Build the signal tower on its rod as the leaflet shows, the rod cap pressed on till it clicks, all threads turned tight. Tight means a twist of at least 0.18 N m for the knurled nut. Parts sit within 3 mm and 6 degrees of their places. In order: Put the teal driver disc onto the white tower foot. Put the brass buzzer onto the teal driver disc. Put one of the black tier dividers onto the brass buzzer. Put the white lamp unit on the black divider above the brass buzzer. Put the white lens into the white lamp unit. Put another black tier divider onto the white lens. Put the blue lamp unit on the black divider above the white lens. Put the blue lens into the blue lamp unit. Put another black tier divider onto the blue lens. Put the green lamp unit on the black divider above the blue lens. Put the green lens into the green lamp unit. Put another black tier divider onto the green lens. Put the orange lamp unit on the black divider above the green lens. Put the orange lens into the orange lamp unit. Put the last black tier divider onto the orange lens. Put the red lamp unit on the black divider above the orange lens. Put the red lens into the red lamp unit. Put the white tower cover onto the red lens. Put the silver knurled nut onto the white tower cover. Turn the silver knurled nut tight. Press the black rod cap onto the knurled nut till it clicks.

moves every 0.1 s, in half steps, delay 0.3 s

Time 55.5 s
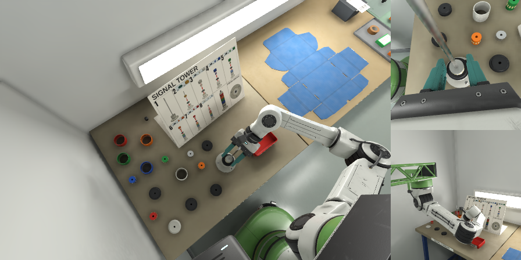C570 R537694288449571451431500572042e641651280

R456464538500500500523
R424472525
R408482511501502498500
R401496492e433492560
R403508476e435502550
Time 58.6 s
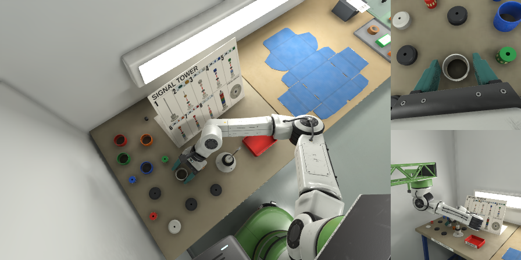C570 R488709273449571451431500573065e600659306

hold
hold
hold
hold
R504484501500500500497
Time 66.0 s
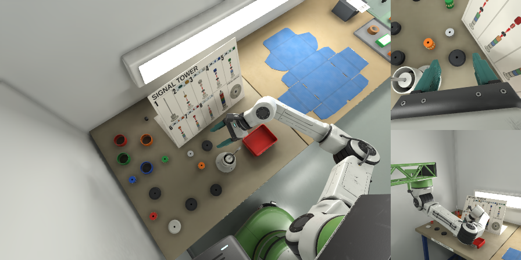C570 R524697310434571476466501594064e635657284

hold
hold
hold
R491514497
R481528494
R476540490
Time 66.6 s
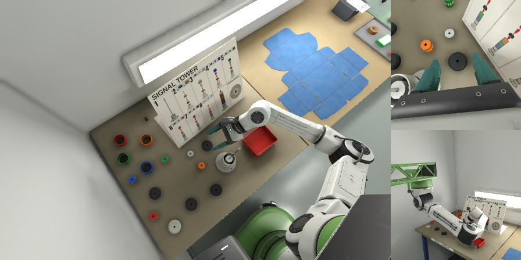C570 R521700308434571476466500594064e633658285

R476544490
R481536494
R487522496
R494510498
hold
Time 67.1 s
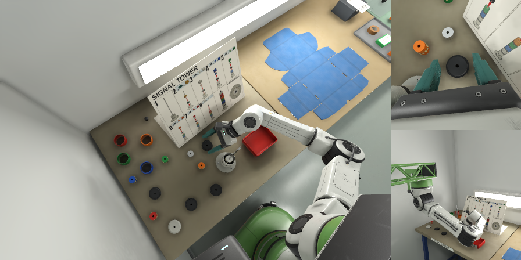C570 R516709306434571476466500594064e630663285

hold
R500500500500500500481
hold
hold
hold
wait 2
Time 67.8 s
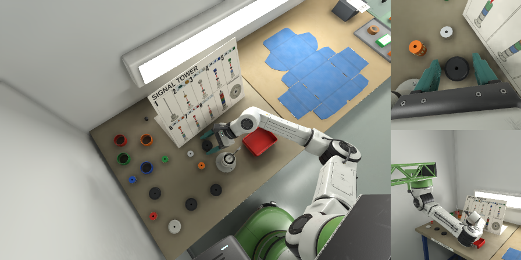C570 R515711306434571476466500594061e628664285

hold
R501500498500500500496
hold
R500500500
hold
R500498500
R506486502
R513470504
R525448508
R535428510
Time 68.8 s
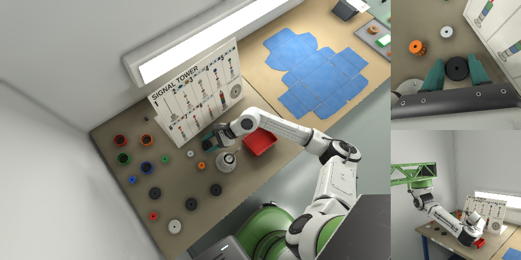C570 R515711306434571476466500594048e629664285

R540414511
R543410510
R544408506
R546406503
R546406496
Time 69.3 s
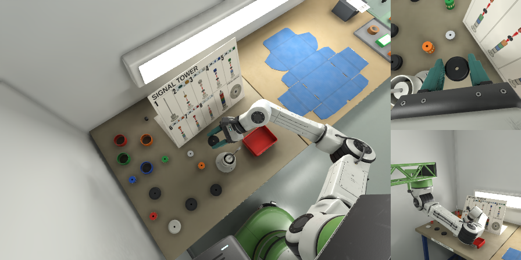C570 R522696308434571476466500594048e635656285

R545408492
R541408484
R535406476
R530406468
R522408459
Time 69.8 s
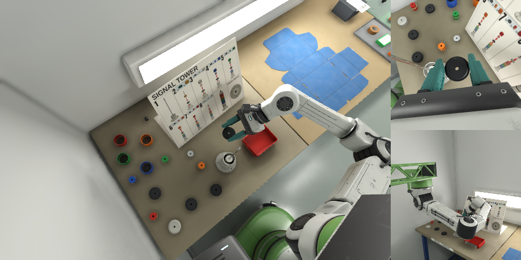C570 R534672309434571476466500594048e644642281

R514416452
R503426446
R487450445
R473474449
R470494463
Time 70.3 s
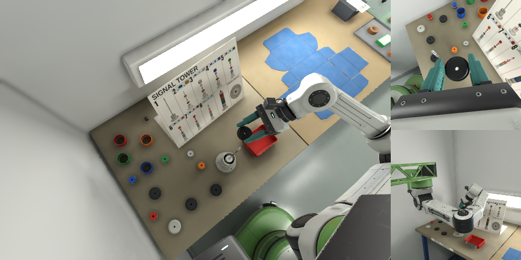C570 R541648299434571476466500594048e650629275

R477502475
R487504487
hold
hold
hold
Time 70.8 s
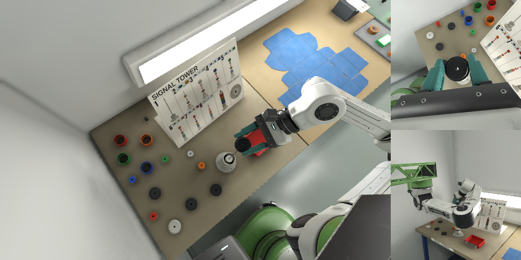C570 R536641288434571476466500594048e650624277

R499506502
R499512502
R500516500
R500518500
R500528500
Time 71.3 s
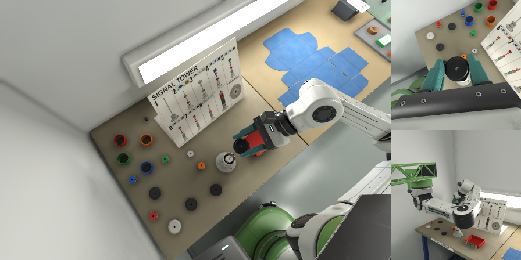C570 R535642288434571476466500594048e650624277

R500540500
R500560500
R500580500e506548483
R500598500e505556479
R500606500
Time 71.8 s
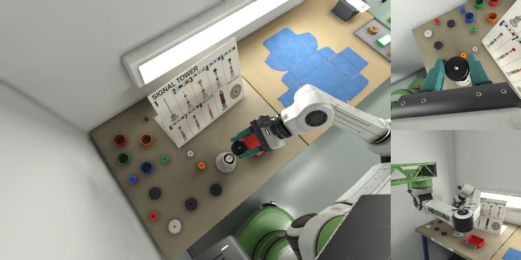C570 R535650288433571476466500594048e650629276

R500604500
R500596500
R502580501
R502562501
R500542500
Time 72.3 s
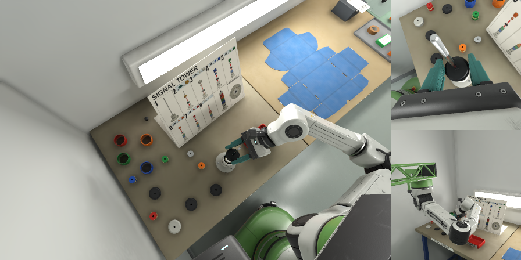C570 R535676288433570476466500594048e650645271

R500526500500502500516
R501512498
R500504500500500500500
R500500500
hold
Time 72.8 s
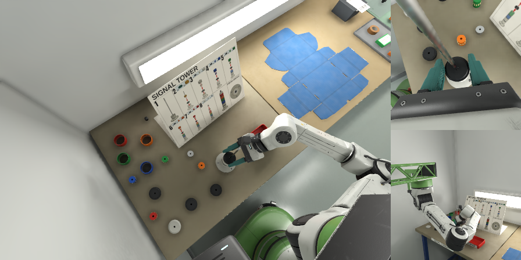C570 R535689288433570476467500594048e649653267

hold
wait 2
R509484503
R517466506
R522438510
R520416509
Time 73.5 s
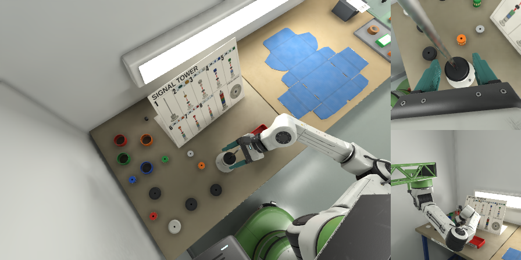C570 R535690288433570476467500594064e649653266

R501402503
R474400496
R446408486
R427418480
R413432475
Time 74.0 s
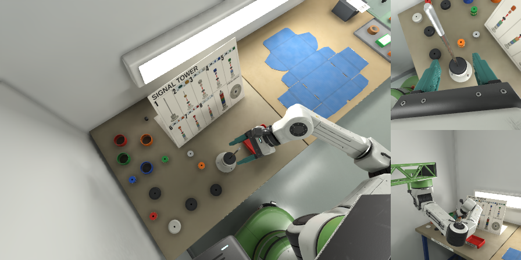C570 R539672289433571476467500594064e652643268

R406446473500500500479
R400460471
R396472469
R394494471
R395516473e392456569
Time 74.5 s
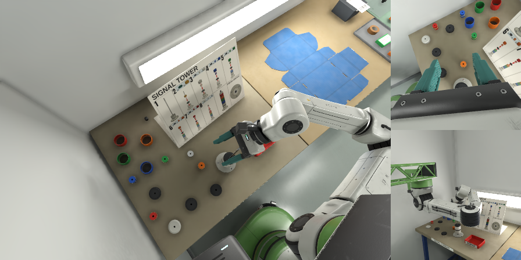C570 R520652284434571476466500594064e640626289

R398538476
R406554479
R411566483
R415572484
R418576487
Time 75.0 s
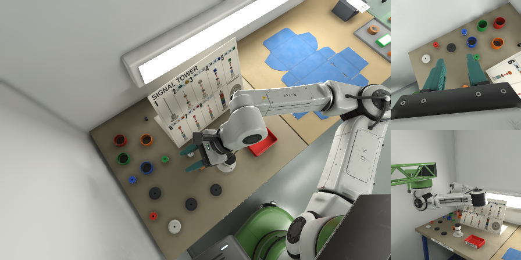C570 R492653277434571476466501594043e612613310

R422580488
R423582491
R421582490
R422582493
R423580495
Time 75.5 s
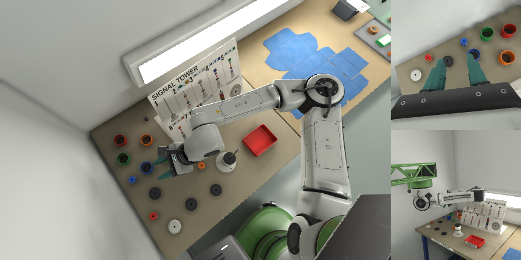C570 R470671272434571476466501594043e584617318

R429572497
R439562499
R455546502
R470530502
R486514504
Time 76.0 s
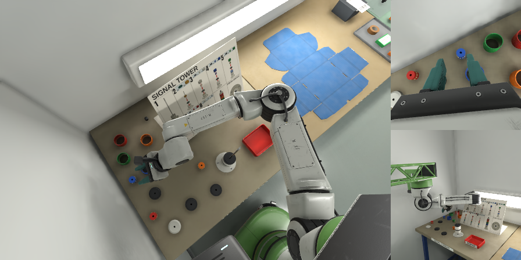C570 R449691270434571476466501594043e561631318

R496504501
hold
hold
hold
hold
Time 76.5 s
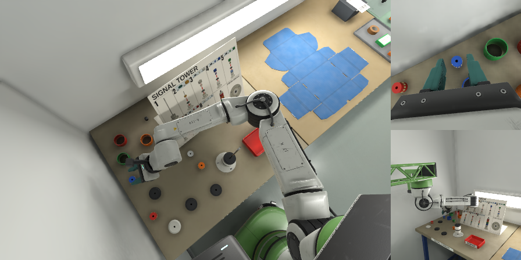C570 R442698270434571476466500594043e554636316

R502500501
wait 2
R500498500
hold
R500500500
R493514496
R485530493
R480542491
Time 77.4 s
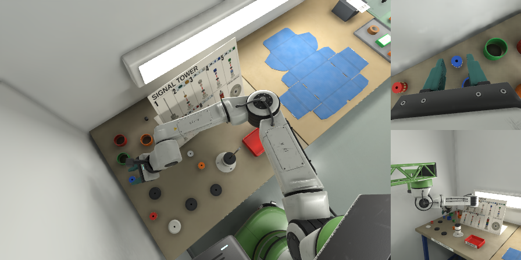C570 R442698270434571476467500594043e554636316

R478544490
R482536492
R487522494500500500480
R494510498
R498504499
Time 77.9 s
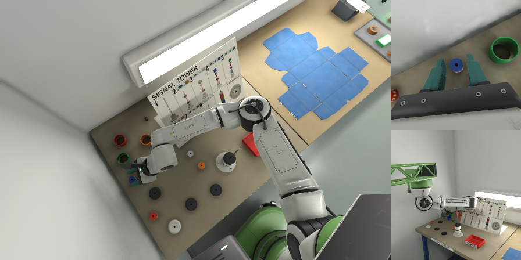C570 R438707268434571476466500594043e550641314

hold
hold
hold
hold
hold
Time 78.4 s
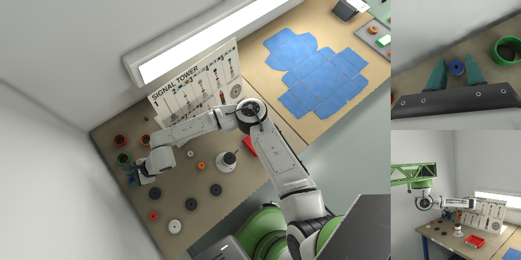C570 R436709268434571476466500594033e548644313

hold
R509486503500500500494
R521472507
R537452515
R551438517
R563428519
